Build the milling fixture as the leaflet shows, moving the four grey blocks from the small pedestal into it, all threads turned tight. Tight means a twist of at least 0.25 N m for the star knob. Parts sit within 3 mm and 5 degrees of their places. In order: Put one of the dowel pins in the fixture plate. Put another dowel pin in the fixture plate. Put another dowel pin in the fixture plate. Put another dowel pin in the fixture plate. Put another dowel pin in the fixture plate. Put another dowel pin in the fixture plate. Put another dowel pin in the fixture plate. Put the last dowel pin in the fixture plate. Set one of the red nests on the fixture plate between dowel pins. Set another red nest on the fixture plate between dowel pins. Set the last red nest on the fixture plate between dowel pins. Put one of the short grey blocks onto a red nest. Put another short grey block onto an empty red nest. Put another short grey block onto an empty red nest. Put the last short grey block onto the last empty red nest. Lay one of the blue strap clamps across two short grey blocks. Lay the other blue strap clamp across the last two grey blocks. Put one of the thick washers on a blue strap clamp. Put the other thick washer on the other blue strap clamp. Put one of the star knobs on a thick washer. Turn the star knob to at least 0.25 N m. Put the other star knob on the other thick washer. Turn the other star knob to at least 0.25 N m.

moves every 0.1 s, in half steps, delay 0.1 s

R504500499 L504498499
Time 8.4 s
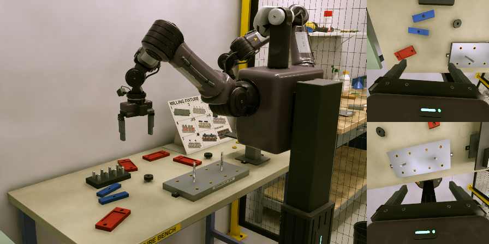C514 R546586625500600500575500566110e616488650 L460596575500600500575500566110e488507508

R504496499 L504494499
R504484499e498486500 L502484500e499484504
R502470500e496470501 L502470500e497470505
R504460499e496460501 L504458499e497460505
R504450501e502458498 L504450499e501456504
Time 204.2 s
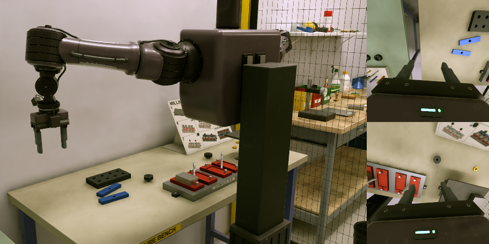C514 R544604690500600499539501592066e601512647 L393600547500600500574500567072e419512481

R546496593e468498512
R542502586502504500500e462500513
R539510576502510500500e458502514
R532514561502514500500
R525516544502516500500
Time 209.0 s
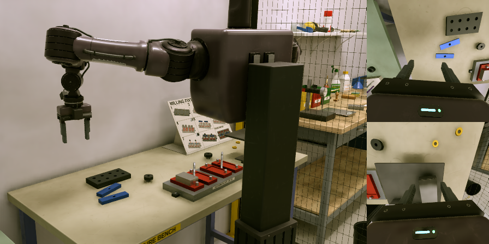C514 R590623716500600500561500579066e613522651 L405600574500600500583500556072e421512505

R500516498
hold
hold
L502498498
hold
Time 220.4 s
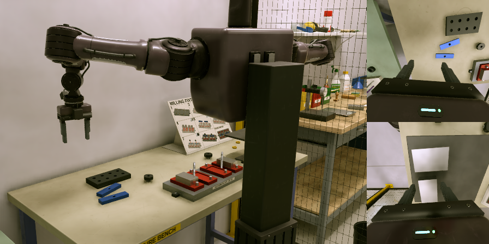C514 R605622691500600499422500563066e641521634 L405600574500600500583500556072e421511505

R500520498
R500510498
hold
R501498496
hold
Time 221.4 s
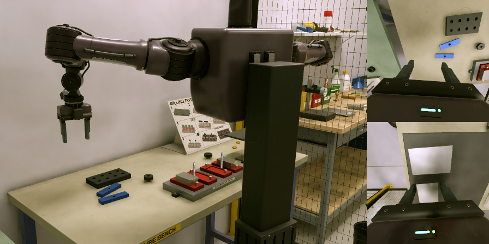C514 R605626691500600499422500563050e640522635 L405600574500600500583500556072e421511505

R502498498502500500460
R502498498500500500490
R502498498500500500490
R502498498500500500490
hold
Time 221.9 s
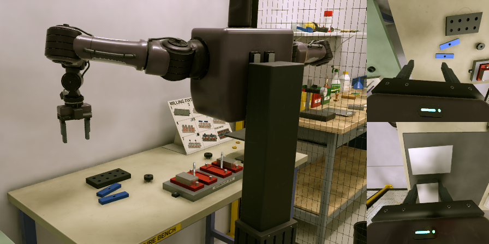C514 R605626691500600499422500563050e640522635 L405600574500600500583500556072e421511505

R499498496
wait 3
R499480496
R497462493500498500500
R485444483502492500500
R469438467502484500500
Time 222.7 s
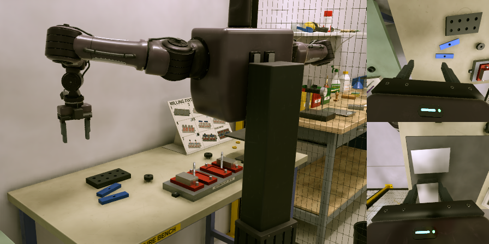C514 R603617688500600500420500559050e642521632 L405600575500600500583500556072e421511505

R447458447500472500500
R430484428500462500500
R422496421500458500500
R422496419500458500500
R422498421500458500500
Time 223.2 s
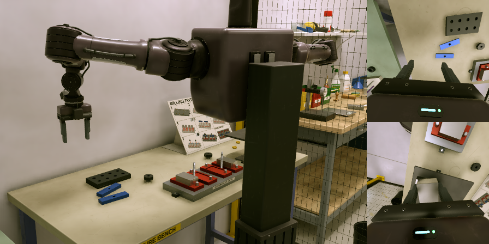C514 R583614669500600500404500526050e643521631 L405600574500600500583500556072e421511505

R424500421500458500500
R424506421500458502500e462492536 Le501500506
R424514421500458502500
R425518426500460500500
R425524422500460500500
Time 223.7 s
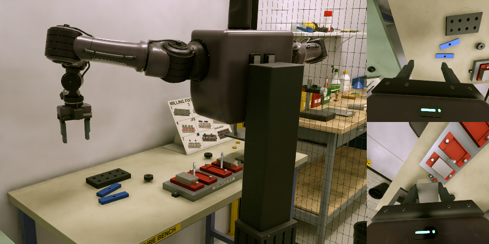C514 R562618648500600500401500487050e632520641 L405600574500600500583500556072e422511505

R425524422500458500500
R425524422500458502500
R427526424500460502500
R429528426500460500500
R432536427500462500500e381520526
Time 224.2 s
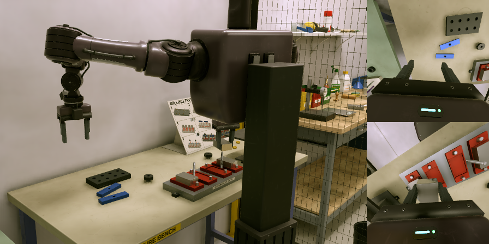C514 R543625629500600500412500453050e605523653 L405600574500600500583500556072e422511505

R434542431500464502500 Le498504509
R442544438502466502500
R449542446502470502500
R464536460500480502500
R479530473500488500500
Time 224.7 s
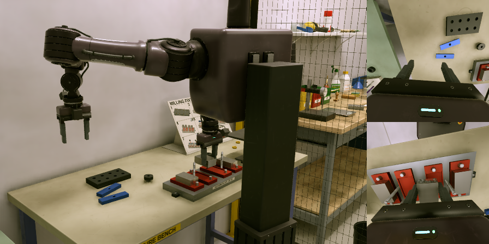C514 R527639613500600500429500429050e578532654 L405600574501600500583499556072e421512505

R489522486500492500500
R495514495500496502500
R500506498500498502500
hold
hold
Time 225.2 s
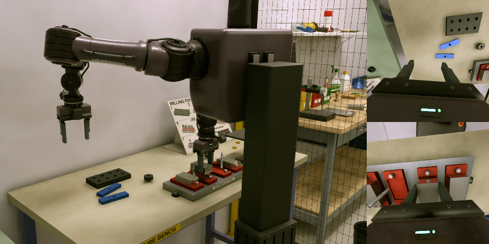C514 R526642612500600500432500427050e575535653 L405600574501600500583500556072e421512505

hold
hold
R504496501
hold
R504498501
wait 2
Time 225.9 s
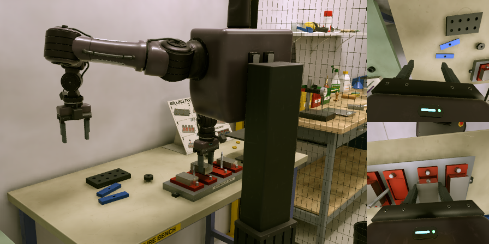C514 R526642612500600500432500427050e575535653 L405600574501600500583500556072e421512505

hold
R502500500
R502504498
R502508498
R502508500
R502508500
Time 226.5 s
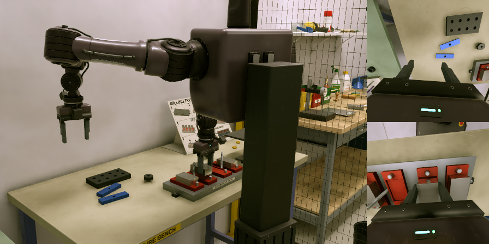C514 R526644612500600500432500427050e575536653 L405600574501600500583500556072e421512505

R502508500
R502508498
R502508498498502500500
R502508500
R502506502
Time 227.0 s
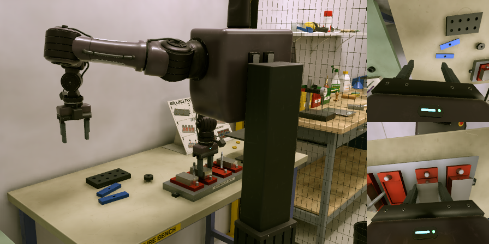C514 R525647612500600499431500427050e574538652 L405600574501600500583500556072e421512505

R502506500
R502506500
R504506499
R504506499
hold
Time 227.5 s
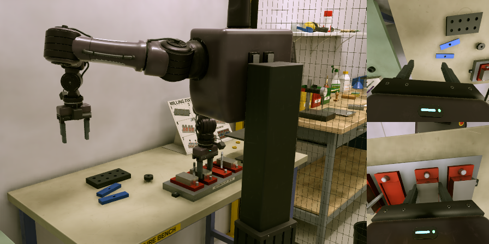C514 R525649612500600500431500427050e574539652 L405600574501600500583500556072e421512505

hold
R502498500
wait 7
R502498500500500500516
hold
hold
hold
R504500499
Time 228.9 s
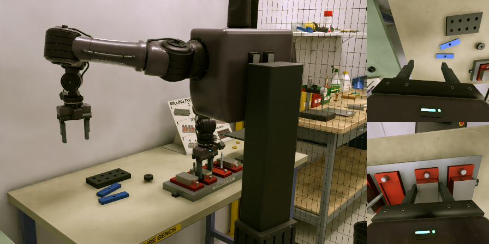C514 R525649612500600500431500427066e574539652 L405600574501600500583500556072e421512505

hold
R504498499
R504484499
R504468499
R504446497
R502426498
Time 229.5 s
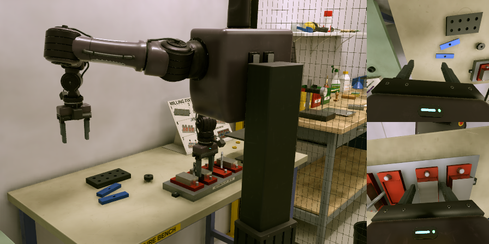C514 R526642612500600499431500427066e575535653 L405600574501600500583500556072e421512505

R502408500
R504398499
R504394499500500500500e509434504
R509402506500508500500e513418502
R533436533500540500500e551440503
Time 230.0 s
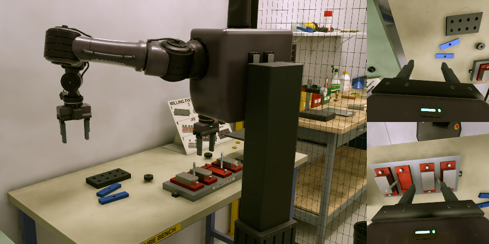C514 R526615613500600500430500429066e579518655 L405600574501600500583500556072e421512505

R558474560500574500500e596476502
R571494576498592500500
R574500582498598498500
R574500580500598498500
R572500578502596500500
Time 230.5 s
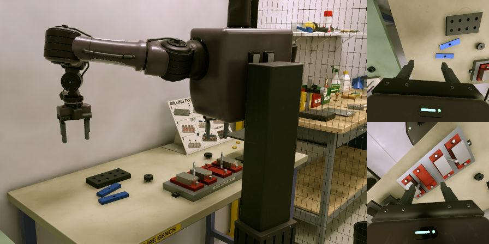C514 R543612633500600499400500505066e610517652 L405600575500600500583500556072e421511505

R570500579502596500500
R572498578500598498500
R572498578500596498500e562502464 Le499500506
R572500578500596500500e555502465
R570500581500596500500e545508471
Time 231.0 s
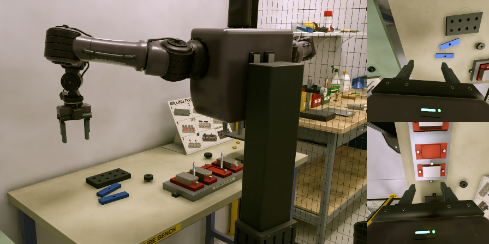C514 R562612654499600499444500583066e631519642 L405600574501600500583500556072e421512505

R572500578500596500500e534508473
R572500578502596500500e524504477
R569500577502596500500e516504485
R561506568500586500500e505504493
R553512557500572500500e500504502
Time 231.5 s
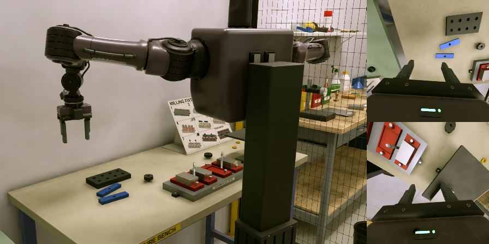C514 R581613676499600500530501595066e639520635 L405600574500600500583500556072e421511505

R541516545500556498500e493500505
R531518533500542498500
R520514523502528500500
R514508510502518500500
R507502503
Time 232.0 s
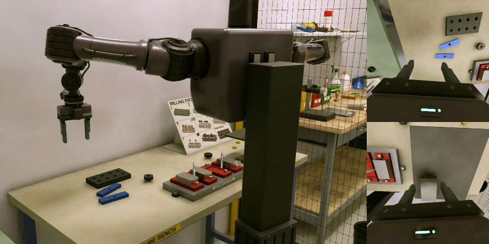C514 R589617685500600500563500578066e638521636 L405600575500600500583500556072e421511505

hold
R500498498500500500500
R500498498
R500500498
R499510492500502500500
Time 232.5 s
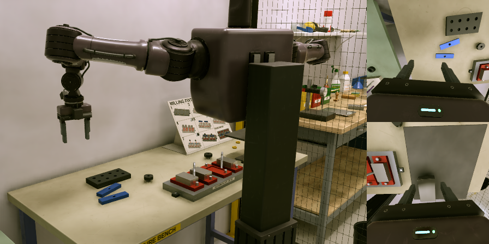C514 R589617685500600500563500577066e638521636 L405600574500600500583500556072e421511505

R498522488
R501530492
R501532496
R502526498
R500514498
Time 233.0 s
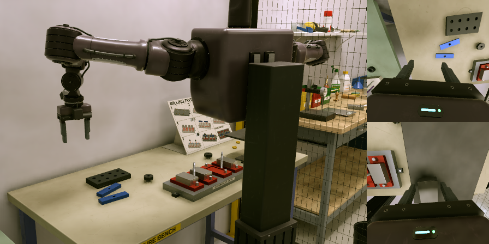C514 R589624684500600500564500577066e637522637 L405600574500600500583500556072e421511505

R500504498
hold
R502498498
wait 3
R500498498
R499498496
hold
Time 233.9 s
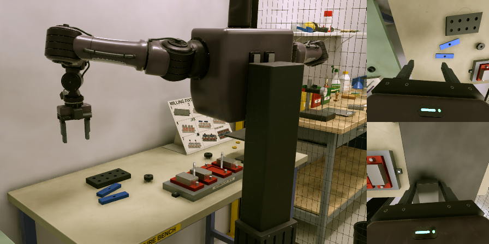C514 R588626684500600500564500577066e636523638 L405600574500600500583500556072e421511505

hold
hold
R500500498500500500460
R500500498500500500460
R502498498500500500460
hold
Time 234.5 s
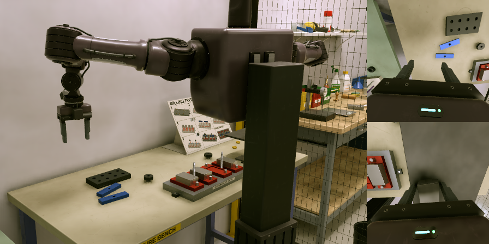C514 R588626683500600500564500577056e636523638 L405600574500600500583500556072e421511505

R500498498500500500460
R500498498500500500460
R500498498500500500490
R500498498500500500490
R500498498500500500490
hold
R502498498
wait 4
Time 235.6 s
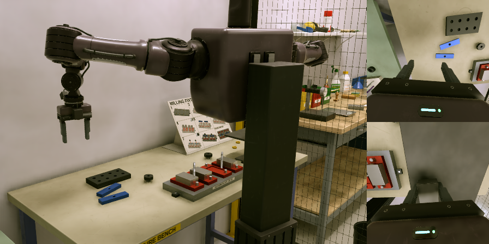C514 R588626684500600500564500577050e636523638 L405600574500600500583500556072e421511505

R500484498
R497470494
R480462481
R463464464500502500500
R442476450
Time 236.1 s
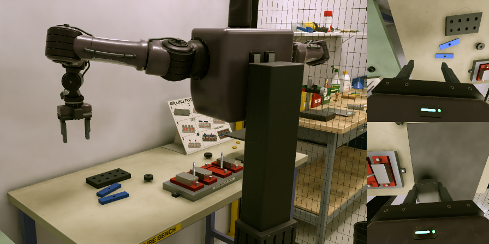C514 R583619679499600500565500576050e638522637 L405600574500600500583500556072e421511505

R428490440500502500500e474494523
R423502435e463494529 Le499502506
R422508433500502500500e455498533
R424510433
R422510431500502500500
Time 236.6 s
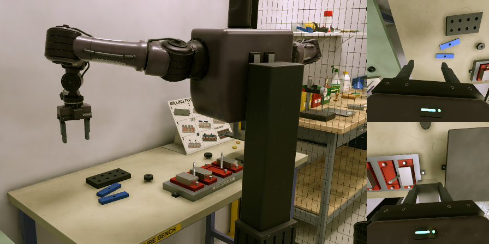C514 R561621661500600501566500575050e629521643 L405600575501600500583500556072e421511505

R422510431
R422510431498502500500
R422512433498504500500e417510534
R427512436e412510529
R439514448e424514520
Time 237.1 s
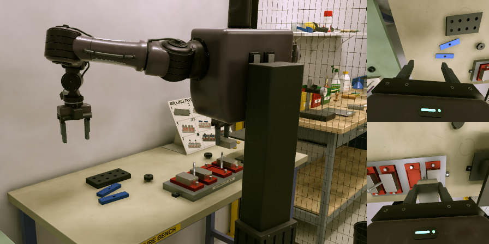C514 R542624645500600500568500573050e608524653 L405600574500600500583500556072e421512505

R456522459e441516513
R477544476e454522506
R492560487500502500500
R497558493
R499546496
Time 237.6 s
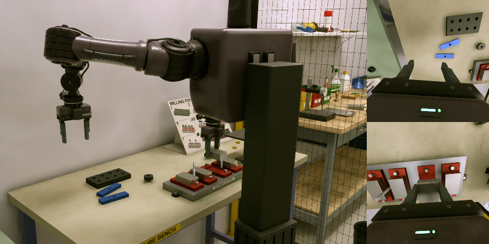C514 R534638639500600500569500573050e597531654 L405600574501600500583500556072e421511505

R500528498
R502514498
R502504498
hold
hold
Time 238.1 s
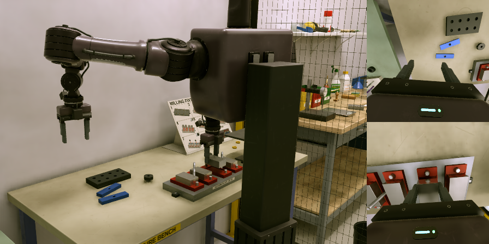C514 R534642639500600500569500573050e596534654 L405600574501600500583500556072e421511505

hold
hold
R504498499
hold
R504498499
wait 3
R504502499
R504506499
R504508497
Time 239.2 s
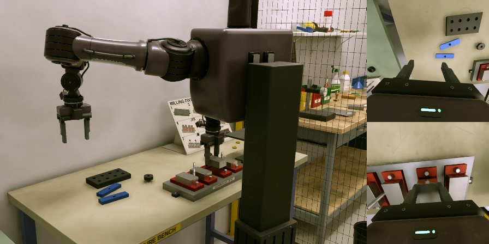C514 R534643639500600500569500573050e596534654 L405600574501600500583500556072e421511505

R504508497500498500500
R504508497
R504508499
R504508499
R504506497
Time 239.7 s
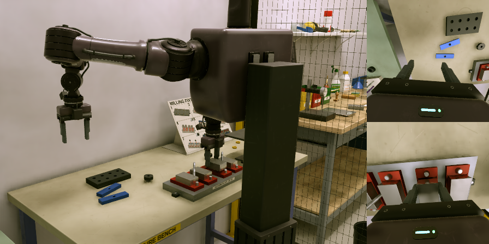C514 R535646639500600500568500573050e595536654 L405600574501600500583500556072e421511505

R502506498
R502506500
R502506500
R502506500
R502506500
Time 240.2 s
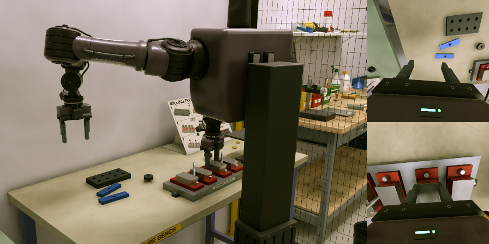C514 R535648638500600500568500573050e595537653 L405600574501600500583500556072e421511505

hold
hold
hold
R504500499500500500516 L502498500500500500476
hold
hold
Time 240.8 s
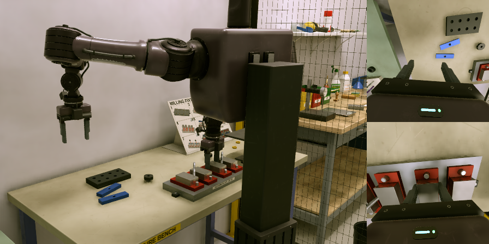C514 R535649639500600500568500573050e595537653 L405600574501600500583500556072e421511505

hold
hold
hold
L504498497
R502486500 L499506492500506500500
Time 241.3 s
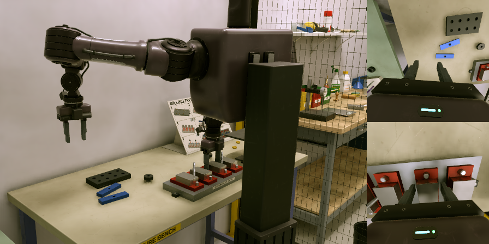C514 R535649639500600500568500573066e595537653 L405600574501600500583499555048e421511505

R502470500e499480504 L491518483500516500500
R502448500 L478534471500526500500
R502428498 L470546461500534502500
R502410498 L462558450500542502500
R502400498 L457566445500548500500
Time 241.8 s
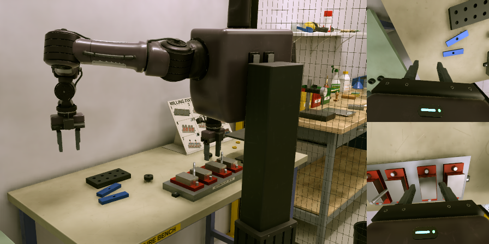C514 R535630638500600500568500573066e599529654 L396613564501600500596500527048e422515501

R502394500e519448503 L454570441500552500500
R502394500e510442500 L455570443502554502500e501534492
R502392500e507428497 L455570443502554502500e502536498
R504392499e502410491 L454570441500554502500e499528508
R513408514e514412485 L458564447500550502500e498524513
